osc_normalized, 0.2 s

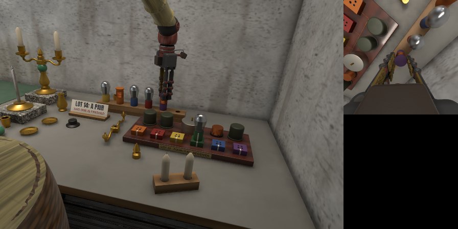R 810 -152 114, 0 0 -100, 76 65 0, 35. Camera -91 -339 423, 90 15 -40, 19 -98 8

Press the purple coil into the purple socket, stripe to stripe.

[0.000, -0.003, 0.107, -0.005, 0.004, -0.028, 0.57]
